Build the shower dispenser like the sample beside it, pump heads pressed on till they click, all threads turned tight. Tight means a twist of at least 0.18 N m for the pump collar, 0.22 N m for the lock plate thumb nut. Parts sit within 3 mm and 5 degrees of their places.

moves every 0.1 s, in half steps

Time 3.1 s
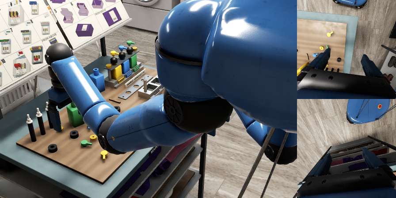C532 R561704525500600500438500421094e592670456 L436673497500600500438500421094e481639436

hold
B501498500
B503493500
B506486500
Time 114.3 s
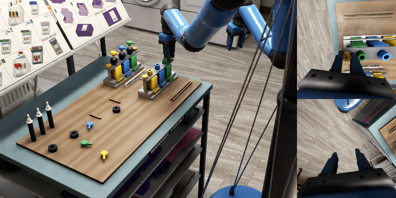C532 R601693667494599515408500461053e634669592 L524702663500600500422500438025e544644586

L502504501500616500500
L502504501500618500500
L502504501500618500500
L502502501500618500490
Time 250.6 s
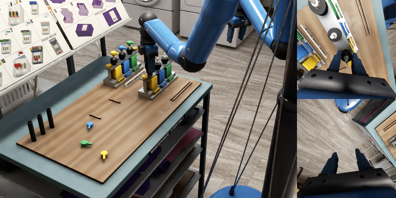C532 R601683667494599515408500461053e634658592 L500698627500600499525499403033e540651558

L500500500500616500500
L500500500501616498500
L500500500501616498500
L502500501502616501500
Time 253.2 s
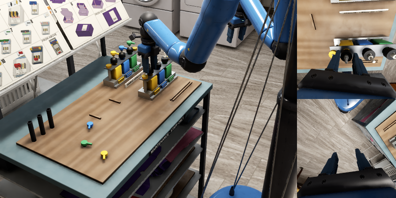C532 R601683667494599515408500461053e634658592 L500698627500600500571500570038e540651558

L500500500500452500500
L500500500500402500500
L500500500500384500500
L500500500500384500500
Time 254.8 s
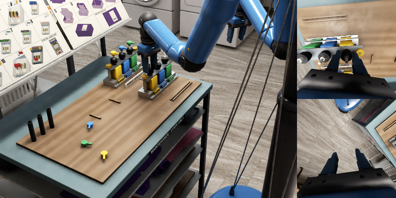C532 R601683667494599515408500461053e634658592 L500698627500600500434500425038e540651558

L501500498500382500500
L501498498500384500500
L500500500500384500500
L500500500500384500500
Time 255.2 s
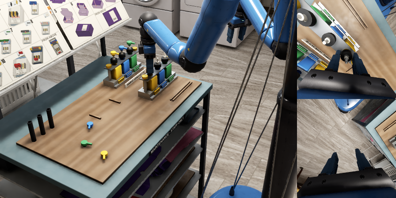C532 R601683667494599515408500461053e634658592 L500698627500600500517500401038e540651558

L500500500500384500500
L500500500500384500500
L500500500498384499500
L500498500498384499500
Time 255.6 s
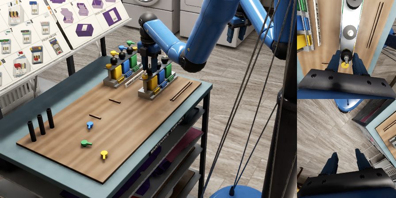C532 R601683667494599515408500461053e634658592 L500698627500600500581500441038e540651558

L500498500500382500500
L500500500499390502487
L501500498499430502500
L502500501500472500500
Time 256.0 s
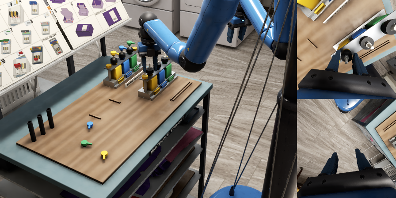C532 R601683667494599515408500461053e634658592 L500698627500600500598500521038e540651558

L500500500500492500500
hold
hold
hold
hold
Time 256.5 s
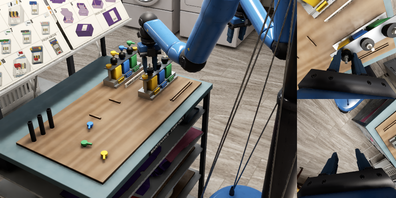C532 R601683667494599515408500461053e634658592 L500698627500600500597500525033e540651558

L500498500500548500490
L500500500500596500500
L500500500500610500500
L500500500502612501500
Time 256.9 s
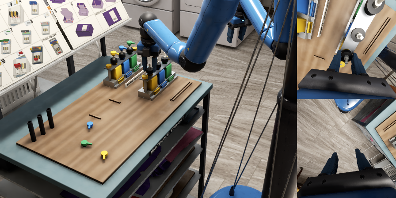C532 R601683667494599515408500461053e634658592 L500699627500600499592499460033e540651559

L500498500502614501500
L500498500500612500500
L500500500500612500500
L500500500502614501500
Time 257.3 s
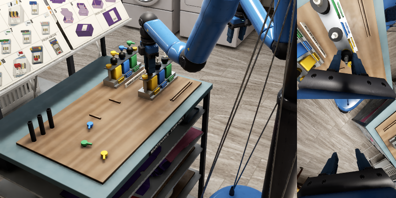C532 R601683667494599515408500461053e634658592 L500699627500600499530499404033e540651559

L500500500503614499500
L500500500501612498500
L502500501500612500500
L502500501500614500500
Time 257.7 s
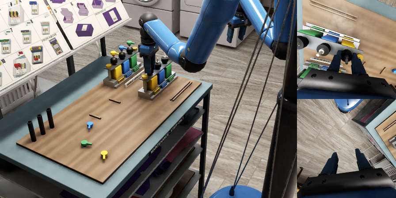C532 R601683667494599515408500461053e634658592 L500699626500600499457500410033e540651558

L502500501501614498500
L500498500501612498500
L500498500501612498500
L500500500501612498500
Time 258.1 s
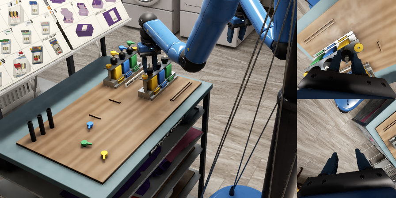C532 R601683667494599515408500461053e634658592 L500699627500600500401500484033e540651558

L502500501500614500500
L503500499500614500500
L503500499500612500500
L501500498501612498500
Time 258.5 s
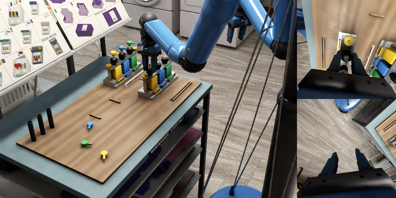C532 R601683667494599515408500461053e634658592 L500699627500600500417500555033e540651558

L500500500501614498500
L500500500500614500500
L501500498500612500500
L503500499500608500500
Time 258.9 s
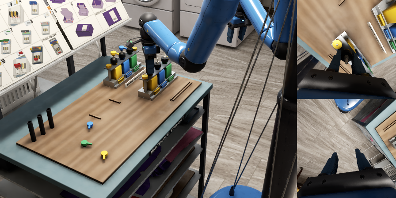C532 R601683667494599515408500461053e634658592 L500699627500600500495500600034e540651558

L500498500500570500500
L500498500500528500500
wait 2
L500498500500502500510
L500498500500502500509
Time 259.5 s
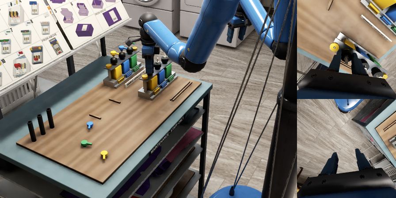C532 R601683667494599515408500461053e634658592 L500699627500600500515500599033e540651558

hold
hold
hold
hold
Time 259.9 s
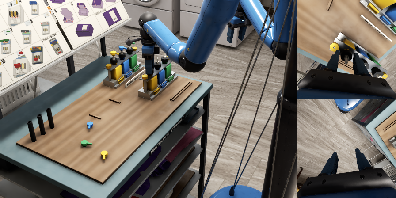C532 R601683667494599515408500461053e634658592 L500699627500600500516500599042e540651558

L500494500
L500464500
L498432493502498501500
L488422466509484505500
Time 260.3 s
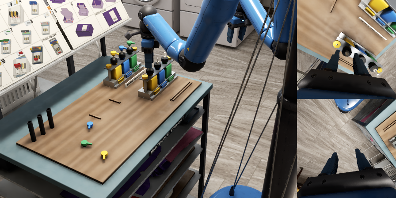C532 R601683667494599515408500461053e634658592 L500689626499600502514499599042e539651559

L474430434516468510500
L462466405513456506500
L458504387506448502500
L455526382499444497500
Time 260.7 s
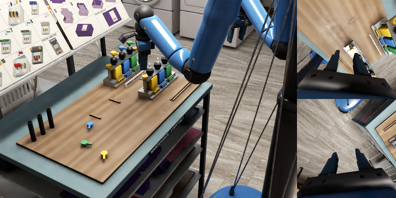C532 R601683667494599515408500461053e634658592 L491684604494599508480491598042e542656546

L454532385496444494500
L453536387492444491500
L454538385492444491500
L456538386492446491500
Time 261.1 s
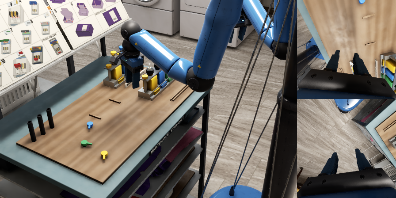C532 R601683667494599515408500461053e634658592 L482690583498600503446496584042e544658536

L456540386494446494500
L454542385497446497500
L456542386498444499500
L456542386498444499500
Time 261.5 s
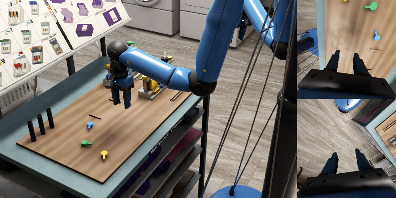C532 R601683667494599515408500461053e634658592 L472700555501600501414500551042e545659530

L456544386497446501500
L455546388497446501500
L457548389497446501500
L457550391497448501500
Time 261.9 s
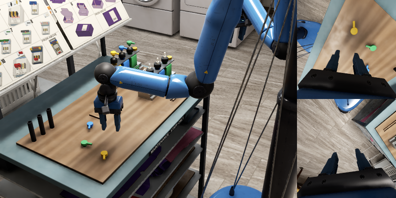C532 R601683667494599515408500461053e634658592 L462710531501600500401501513042e542659526

L460554398499452502500
L471554429499466502500
L486550461498482499500
L495532484498492499500
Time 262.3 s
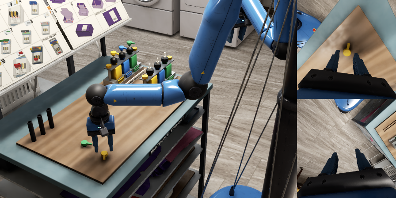C532 R601683667494599515408500461053e634658592 L457721518501600500400501492042e536657523

hold
L500500500499500502500
hold
L500502500
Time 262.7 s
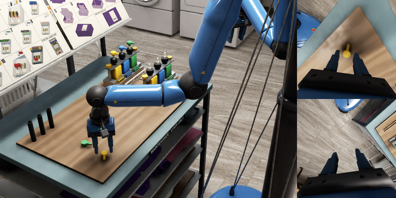C532 R601683667494599515408500461053e634658592 L457721518500600500400500491042e536657523

L500516500
L499528502
L499528502
L499520502
